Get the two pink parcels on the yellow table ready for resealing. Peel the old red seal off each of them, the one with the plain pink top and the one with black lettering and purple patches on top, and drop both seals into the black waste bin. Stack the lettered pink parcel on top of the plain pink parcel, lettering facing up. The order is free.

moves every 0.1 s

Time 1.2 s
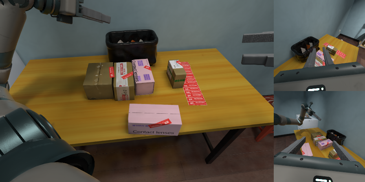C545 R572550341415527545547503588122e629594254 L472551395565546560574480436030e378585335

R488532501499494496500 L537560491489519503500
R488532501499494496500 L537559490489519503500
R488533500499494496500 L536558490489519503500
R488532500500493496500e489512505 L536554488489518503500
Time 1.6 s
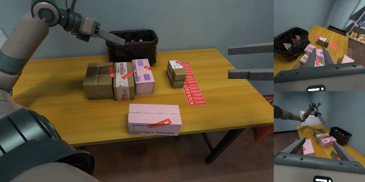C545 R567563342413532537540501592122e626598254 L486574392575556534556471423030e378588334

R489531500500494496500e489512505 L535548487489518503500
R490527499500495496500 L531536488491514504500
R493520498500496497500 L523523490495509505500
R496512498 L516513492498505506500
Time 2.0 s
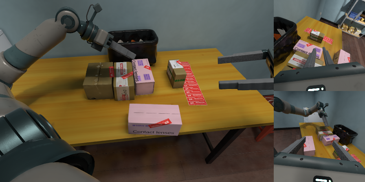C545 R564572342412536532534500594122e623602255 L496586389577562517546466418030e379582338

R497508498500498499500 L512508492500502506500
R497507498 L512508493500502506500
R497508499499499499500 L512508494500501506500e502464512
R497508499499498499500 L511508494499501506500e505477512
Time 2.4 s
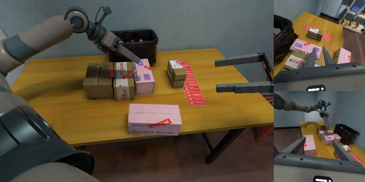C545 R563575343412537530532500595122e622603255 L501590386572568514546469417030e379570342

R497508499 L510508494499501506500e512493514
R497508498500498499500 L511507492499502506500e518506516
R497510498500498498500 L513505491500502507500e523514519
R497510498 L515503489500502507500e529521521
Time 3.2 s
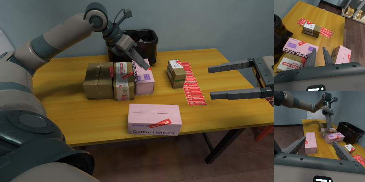C545 R561583342412540525527500596122e620605256 L510595380560580510547475415030e394576354

R492522496500496497500 L530505469499504516500
R491528496500495497500 L537505459499505519500
R491531496499494496500 L539503452499505521500
R490532495499494496500 L535501445498506522500e587484535
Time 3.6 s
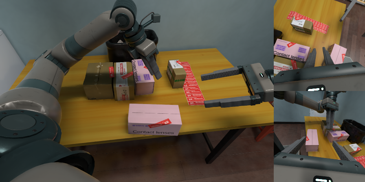C545 R557593341412543519521500598122e618607255 L523597366541591506547484413030e420582366

R489532495499494496500 L530499441498506522500e579465530
R489532494500493496500 L521497438498506522500e570451524
R488532493500493496500 L515496434498506521500e569447517
R489533493500493496500 L509498436498505520500e563447511
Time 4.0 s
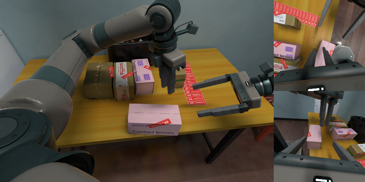C545 R553604340413547512513499599122e615610256 L530597345516599502543495410030e446568375

R490533492499494495500 L506502441498505520500e560453506
R491533493499494495500 L504514455498504515500e542464502
R490532493499494495500 L504528469e522479500
R492524495500495497500 L502528484e504492500
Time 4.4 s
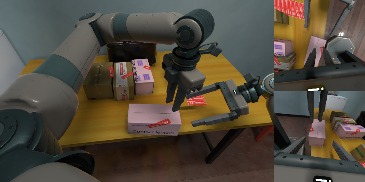C545 R550616338415552505506500600122e612613256 L531603331500600501540501408030e463554377

R494513496500497498500 L500518492e498498500
R498504498 Le497501500
hold
hold
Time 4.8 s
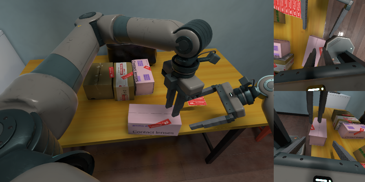C545 R549618337415553504504500600122e612614256 L531606330500600500540500408030e463553376

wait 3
R500498498
hold
R500498498
hold
hold
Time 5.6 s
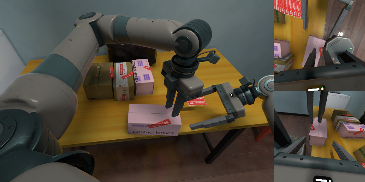C545 R549618337415553504504500600122e612614256 L531606330500600500540500408030e462553376

R491505498 L501501497
R481512497 L501504496
R473517496 L500507495
R471519496 L500507495
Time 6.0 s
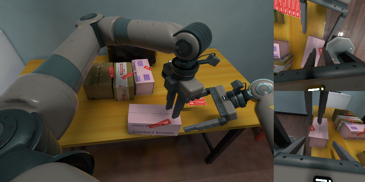C545 R543622337415553504504500600122e610617255 L532608329500600500540500408030e463554376

R472519496 L500507495
R471518496500501500500 L500507494
R471518496 L500507494
R473517496 L500507495500501500500
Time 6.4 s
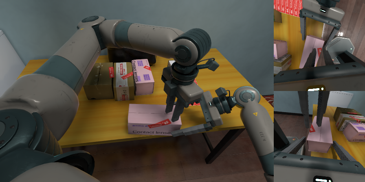C545 R533629336415553504505500600122e605622254 L532610328500600500540500408030e464556376

R482512497e487512499
R491506498e492507500
hold
hold
L500499498
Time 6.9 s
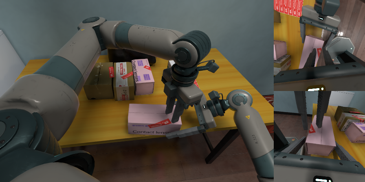C545 R529631335415553504505500600122e602625254 L532611327500600500539500408030e464556376

R500499499500500500460
R500499499500500500460
R500499499500500500460
R500499498500500500460
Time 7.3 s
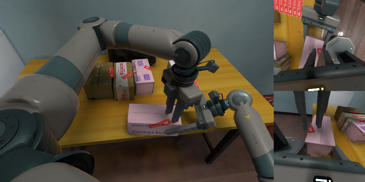C545 R529631335415553504505500600092e602625254 L532611327500600500539500408030e464557376

R500499498500500500490
R500499498500500500490
R500499499500500500490
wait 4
L500509499
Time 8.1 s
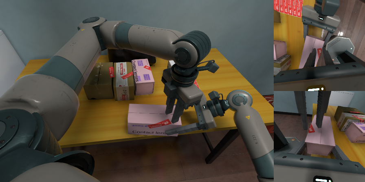C545 R529631335415553505505500600093e602625254 L532611327500600500539500408030e464557376

L499519498
L499522498
L499517499
L500511499
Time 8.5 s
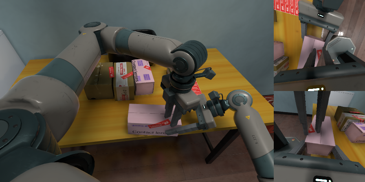C545 R529631335415553504505500600093e602625254 L531617327500600500539500408030e463561376

L500508499
L500507499
hold
hold
L500504499500500500497
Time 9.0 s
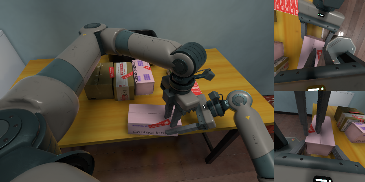C545 R530631336415553505505499600093e602625254 L532618327500600500539500408029e463561376

L500502499
L500501499500500500497
hold
L500501499500500500497
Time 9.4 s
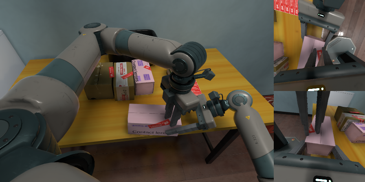C545 R529631336415553505505499600093e602625254 L531618327500600500539500408025e463561376

hold
L500501499500500500497
hold
L500501499500500500497
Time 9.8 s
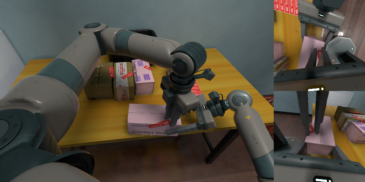C545 R529631336415553505505499600093e602625254 L531618327500600500539500408021e463561376

R500498498
L500501499500500500497
hold
L500501499500500500496
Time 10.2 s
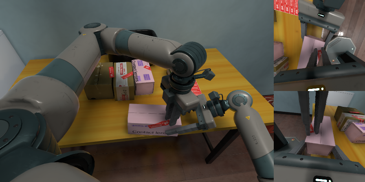C545 R529631335415553505505499600093e602625254 L531618327500600500539500408018e463561376

L500500499
L500500499500500500496
hold
L500500499500500500497
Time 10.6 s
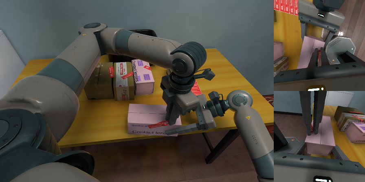C545 R529631335415553505505500600093e602625254 L531618327500600500539500408012e463561376

hold
L500500499500500500497
hold
R499499498500497499460 L499516495498500501497
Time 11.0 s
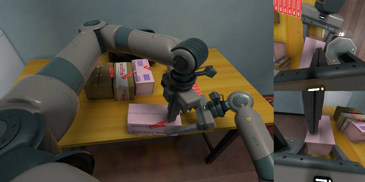C545 R529631335415553506507500600094e602625253 L531617327500600501538501408003e464561376

R500501500500499500460
R500499500500500500460 L501499499
hold
R500499499501500500500
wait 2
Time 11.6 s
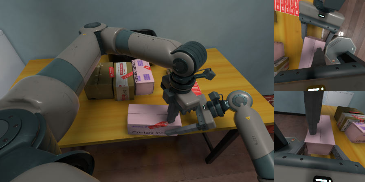C545 R529631335415552505505500600094e602625253 L532617327500600500538500408000e464561376

L500499499
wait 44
L500496498500500500530
L499494498
L499491499
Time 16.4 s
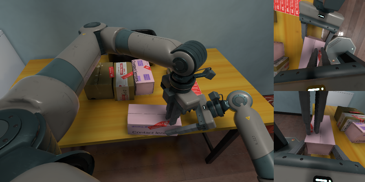C545 R529631335415553505506500600094e602625253 L532617327500600500538500408029e463560376

L499492499499499500500
L500494499
hold
L500498499
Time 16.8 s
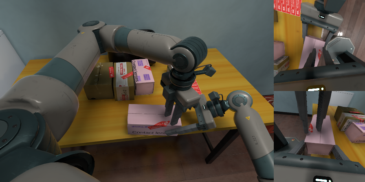C545 R529631335415553505506500600094e602625253 L531615327501600499539499408030e463559376

hold
hold
L498501498501508500500
L497502496501515500500
L495503495500521500500
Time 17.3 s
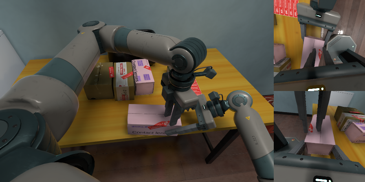C545 R529631335415553505506500600094e602625253 L531615327500600500532499405030e463560376

L495503495500522500500
L495503496500523500500
L496503496500522500500
L497504496500517500500
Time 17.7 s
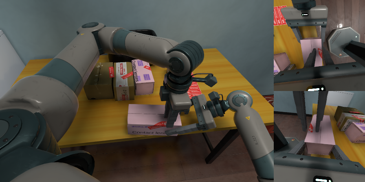C545 R529631335415553505506500600094e602625253 L529617326500600499503499400030e462561376

L498505497500511500500
L499506496
L499505496
L499504493
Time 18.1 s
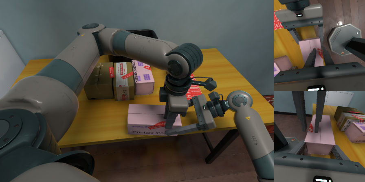C545 R529632335415553505506500600094e602625253 L529618325501600500496500400030e462562376

L499504491
L499504489
R501499500 L499504487
L499504486
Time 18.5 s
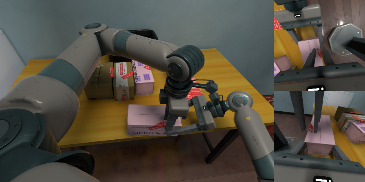C545 R529631335415552505505499600094e602625253 L529618324500600502496502400031e464562376

R501499501 L499504486
L499504486
L500504487
L500504488
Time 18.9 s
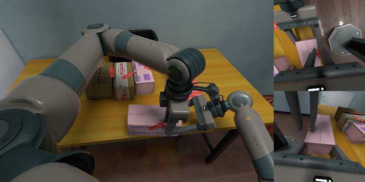C545 R529631335415552505505498600094e602625253 L529618321501600502496502400031e466562376

L500504491
hold
hold
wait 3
L499504493
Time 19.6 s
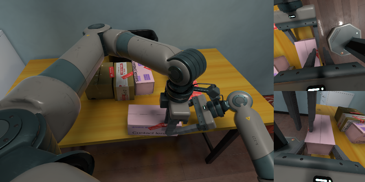C545 R529631335415552505505498600094e602625253 L529618320500600502496502400031e467562376

L499504491
L499504489
L500504488
L500503488
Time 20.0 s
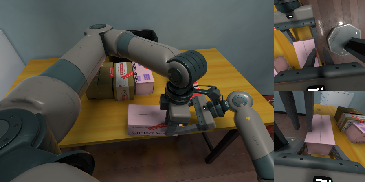C545 R529631335415552505505498600094e602625253 L528618318501600502496502400031e468562376

L500501489
L500496491
L499491493
L500487497
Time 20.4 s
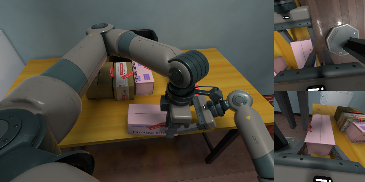C545 R529631335415553505506500600094e602625254 L528616316500600500496500400030e470561375

L499485501
L499489512
R500499499500500500500 L499493521
L499497519
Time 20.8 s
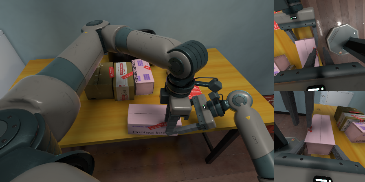C545 R530631336415553505506500600094e602625254 L528613321500600499496499400030e466559376

L499499511
hold
hold
hold
hold
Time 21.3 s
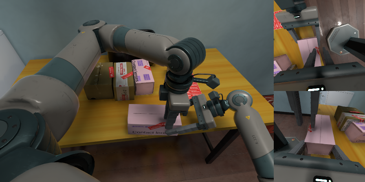C545 R529631336415553505506500600094e602625254 L528613322500600499496499400030e464559376

L500499498500480500510
L500499498500459500500
L500499498500443500500
L500499499500440501500
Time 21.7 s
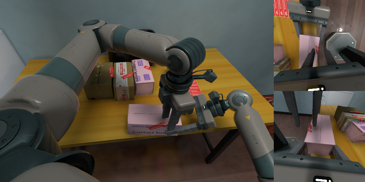C545 R530631335415553505506500600094e602625254 L528613322501600499533499406040e464559376

L500499499500439501500
L500499499500439500500e499496500
L500499499501439500500
L500499499501439500500
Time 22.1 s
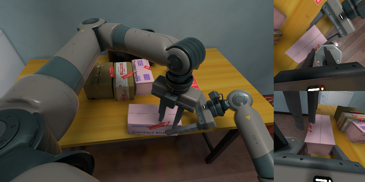C545 R530631335415553505506500600094e602625254 L528613322501600499583499444040e463557376

L500499499500439500500
L500500499500442501500
L499504501500459502500
L499509503500478504500
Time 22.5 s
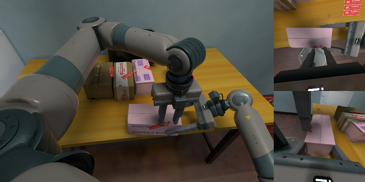C545 R530631335415553505506500600094e602625254 L528613322500600500599500517040e464557376

L498513505499493504500
L498513504499499504500
L498511502
L498508500
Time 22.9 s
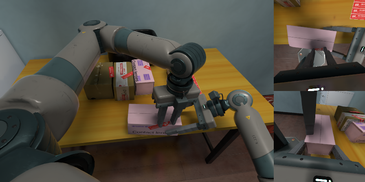C545 R530631335415553505506500600094e602625254 L527617324496600498597504523040e463559376

L496506499
L494506498
L492506498
L490506497
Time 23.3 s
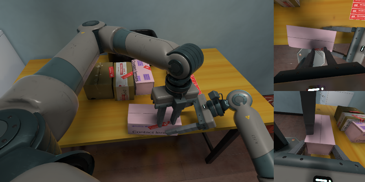C545 R529631336415553505506500600094e602625254 L527617324497600499597503523041e462559377

L489506497
L488506496
L488506496
L487506496
